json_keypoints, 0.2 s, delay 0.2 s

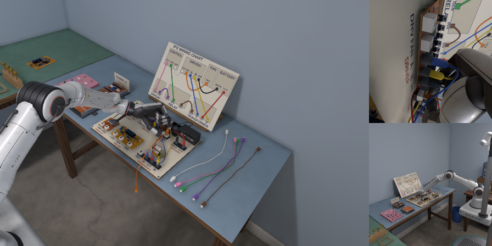R 820 27 864, 4 -89 -45, 100 3 2, 0, tips 21 54 154, 25 82 157, 9 64 89, -14 61 80, -31 59 72. Base. Camera 133 -521 1719, 62 42 -66, 63 -77 11
{"arm": {"points": [815.9, 134.6, 918.2, 810.4, 27.1, 864.3, 830.4, 27.7, 864.7], "thumb": [21.3, 53.5, 153.6], "index": [25.5, 81.7, 157.4], "middle": [9.3, 64.0, 89.4], "ring": [-14.4, 60.9, 79.6], "little": [-31.4, 59.5, 72.4]}, "base": [0.0, 0.0, 0.000]}

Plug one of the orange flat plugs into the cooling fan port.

{"arm": {"points": [811.0, 133.6, 901.9, 804.6, 25.8, 848.6, 824.6, 26.5, 848.7], "thumb": [28.3, 77.9, 139.8], "index": [31.2, 55.9, 140.7], "middle": [9.4, 64.4, 89.0], "ring": [-14.2, 61.3, 79.8], "little": [-31.0, 59.8, 71.9]}, "base": [0.1, -0.2, 0.000]}
